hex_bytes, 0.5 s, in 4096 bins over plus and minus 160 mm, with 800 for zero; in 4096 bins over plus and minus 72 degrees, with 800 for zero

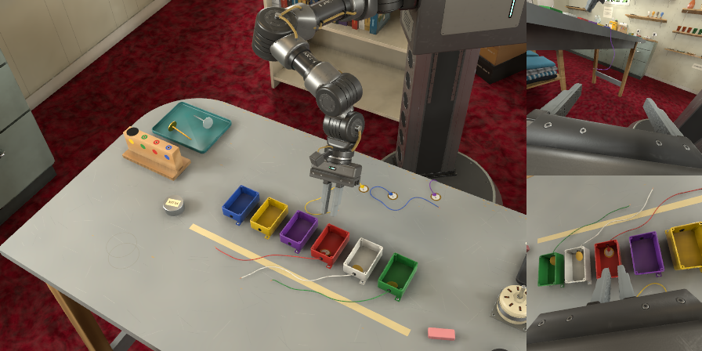R 64 1126 916, -20 82 -54, -87 10 48, 14. L 674 1317 1089, -99 13 7, 7 3 100, 110. Camera 2062, -6 73 68, 100 8 0

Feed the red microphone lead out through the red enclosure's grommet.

A1287F9F477372BC21D61800800800800800800000
